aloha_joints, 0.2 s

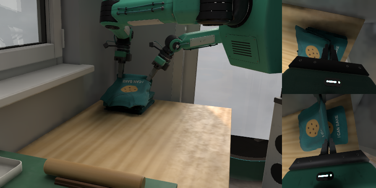R joints 76 7 -97 82 -114 49 37, 616 167 904, 25 46 -85, 73 -67 -15, 5. L joints 84 30 -102 64 89 -83 -99, 717 279 906, -10 12 -99, 72 -68 -15, 7. Torso joints 692. Base. Camera -681 875 1219, 86 -44 -26, -45 -89 4
[1.470, 0.526, -1.773, 1.111, 1.552, -1.451, -1.725, 0.07, 1.329, 0.126, -1.691, 1.434, -1.985, 0.861, 0.645, 0.05, 0.692, 0.000, 0.000, 0.000]

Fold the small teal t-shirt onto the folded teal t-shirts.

[1.454, 0.487, -1.775, 1.058, 1.541, -1.445, -1.734, 0.05, 1.318, 0.128, -1.693, 1.403, -1.954, 0.856, 0.600, 0.00, 0.692, 0.000, 0.000, 0.000]
